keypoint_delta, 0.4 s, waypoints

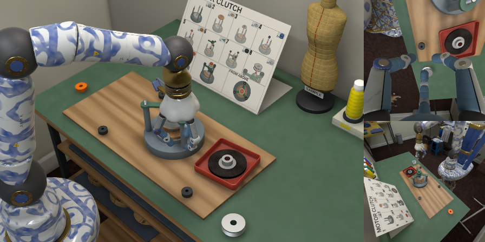R -48 890 951, 0 100 1, 99 0 12, 35, tips 0 -26 146, 21 12 145, -22 13 145. Base. Camera 1872, -4 66 75, 100 5 0

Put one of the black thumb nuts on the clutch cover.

R504584476505501495495501503t500500501i501500501m500500501 B500500500
